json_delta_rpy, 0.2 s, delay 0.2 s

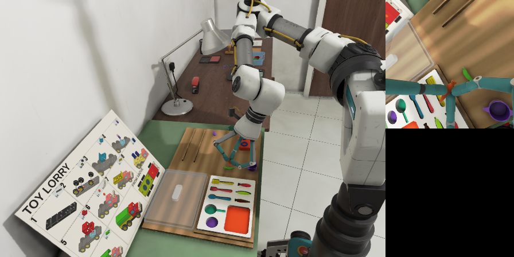R 398 -37 58, 39 16 -91, -80 -42 -42, 6, tips 0 -11 167, 8 6 167, -6 5 168. Camera 255 610 699, 30 -76 -58, -95 -30 -9

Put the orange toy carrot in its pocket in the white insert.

{"arm": {"position": {"x": -12.6, "y": 20.4, "z": -2.2}, "rotation": {"roll": -5.2, "pitch": 3.3, "yaw": 12.8}, "grip": 0.00}}
